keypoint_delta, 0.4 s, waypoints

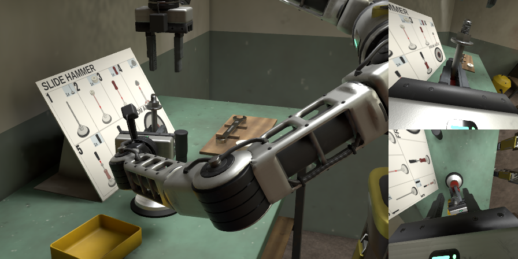R -63 244 1075, 0 100 0, 96 0 -27, 45. L -83 378 1036, 16 1 99, 99 0 -16, 12. Base. Camera 546, 0 34 94, 100 1 0

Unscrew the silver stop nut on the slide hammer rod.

R478496444498500499498500500 L500511498489505502511505498
